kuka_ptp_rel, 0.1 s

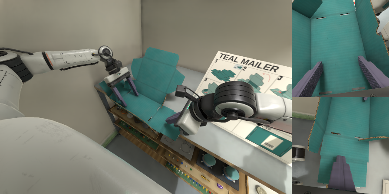R joints 89 25 -89 118 -102 67 12, 385 53 849, 16 42 -89, 98 -14 12, 0. L joints 90 70 -97 93 -60 76 -81, 435 298 819, -7 -50 -86, -99 14 0, 90. Torso joints 257. Base. Head 28 46. Camera 139 37 1227, 61 33 -72, 48 -88 0

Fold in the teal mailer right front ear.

R: PTP_REL {A1 -0.46, A2 0.28, A3 -0.34, A4 4.30, A5 -1.76, A6 -0.16, A7 4.44}
R: GRIP(0.2)
L: PTP_REL {A1 -0.02, A2 -0.01, A3 -0.02, A4 0.04, A5 -0.03, A6 -0.05, A7 0.03}
L: GRIP(90.3)
